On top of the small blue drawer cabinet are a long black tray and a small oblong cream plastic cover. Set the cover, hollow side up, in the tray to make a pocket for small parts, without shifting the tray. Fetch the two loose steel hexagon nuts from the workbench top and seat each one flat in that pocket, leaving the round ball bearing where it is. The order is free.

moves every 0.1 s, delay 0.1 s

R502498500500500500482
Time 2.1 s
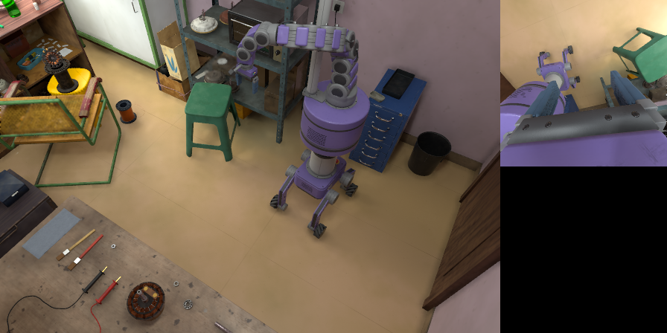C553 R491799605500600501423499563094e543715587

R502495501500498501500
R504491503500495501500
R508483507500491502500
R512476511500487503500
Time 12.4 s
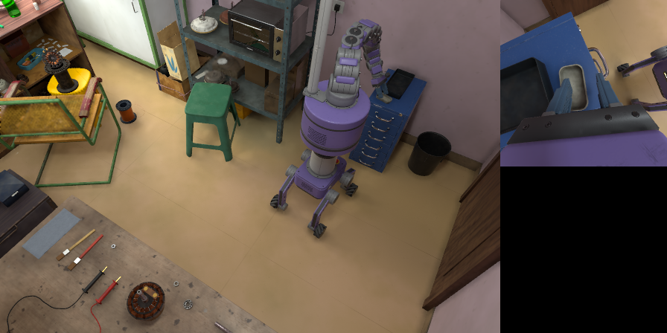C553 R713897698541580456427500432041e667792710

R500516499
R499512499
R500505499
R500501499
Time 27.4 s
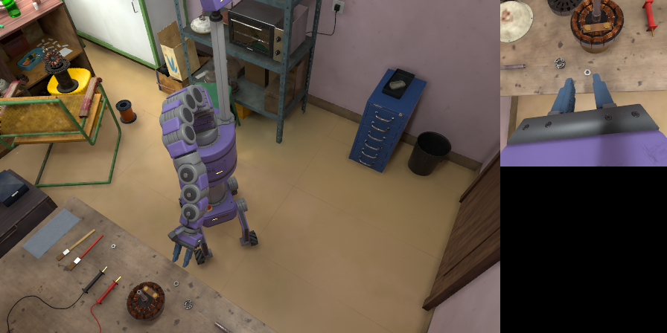C553 R430815379470576442411500545035e436728458

R499503498500498500500
R497508495500495500500
R493513491499492500500
R491517488499489499500
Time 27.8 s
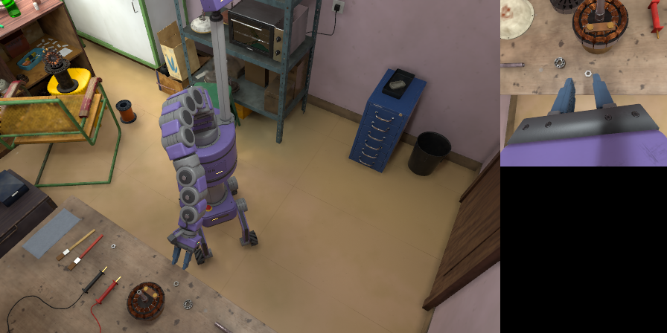C553 R429818377473575440409499541035e435729457

R491521485499487499500
R490523484499486499500
R490522486499487499500
R492517488499488499500
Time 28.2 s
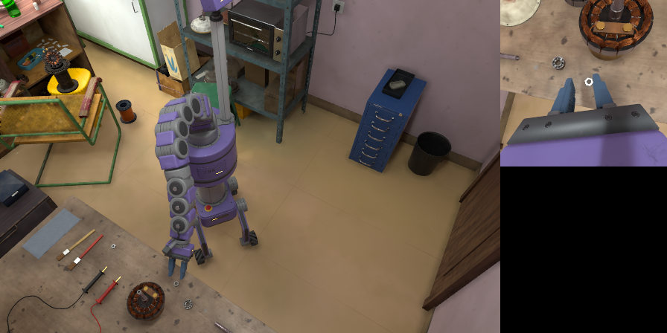C553 R425828370485575436403499523035e429737451

R495511491499491499500
R495506494499494500500
R498500497
hold
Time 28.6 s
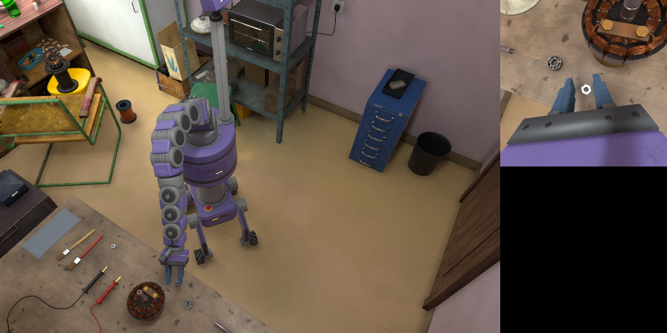C553 R423833366492575434401499511035e424742447

hold
hold
R501504501499500499500
R501510501499501499500
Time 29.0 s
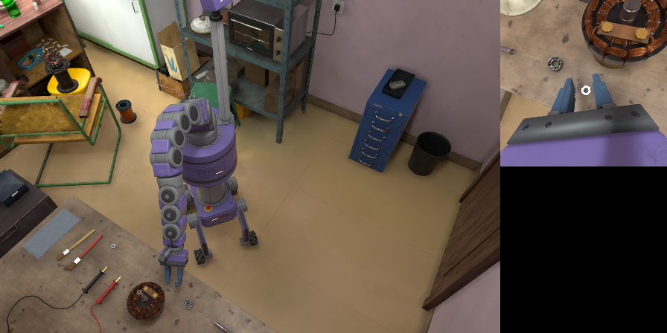C553 R423833365493575434401500511035e423742447

R500512502499501500500
R501510502
R501507502
R501504501
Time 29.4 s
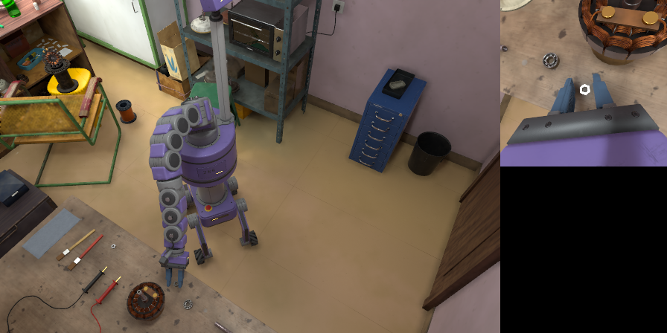C553 R422839365492574433401501512035e421748448

R501502502
R501501502
hold
hold
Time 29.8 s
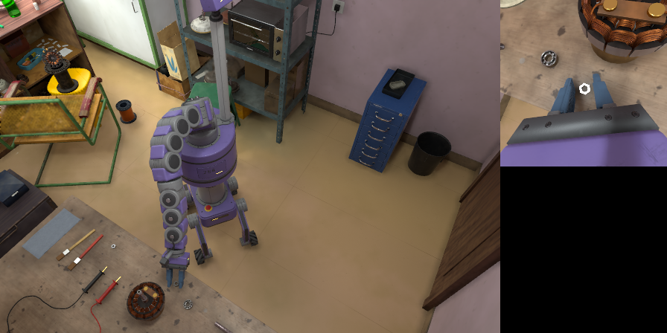C553 R422840366492574433401501512035e421750448

R501498501500500500496
hold
R500499501500500500496
hold
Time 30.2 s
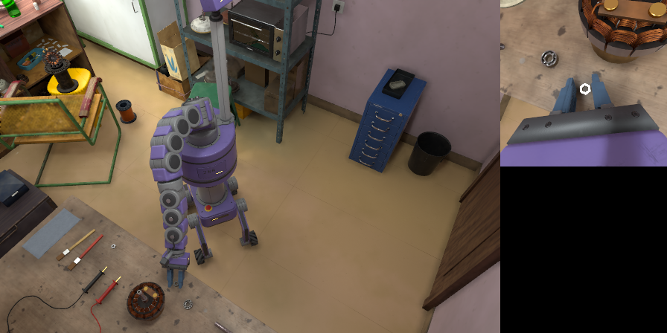C553 R423840365493574434401501512028e421750448

R501498502500500500496
R501498502
R500498501500500500496
hold
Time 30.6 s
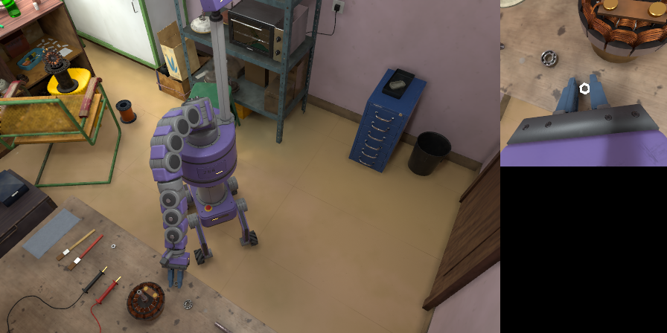C553 R423840366493574434401501512024e421750448

R501499501500500501496
hold
hold
hold
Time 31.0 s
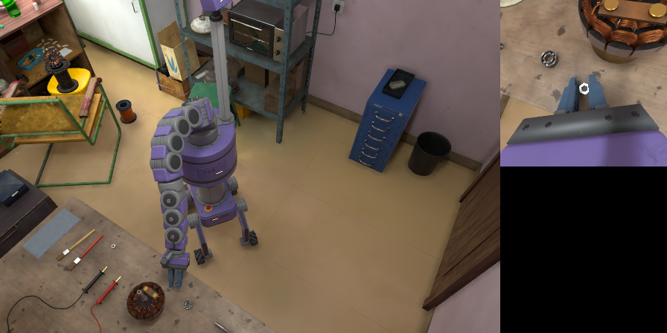C553 R423840365492574434401500512021e421750448

R500492502
R500484503
R501475503
R501469502500499499500
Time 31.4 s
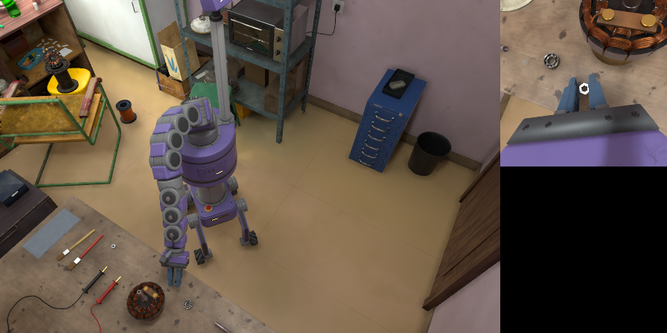C553 R422836366492574434401500512021e421747448

R501468502e512470501
R501470503500499500500
R505477503500497500500
R507486504500496500500
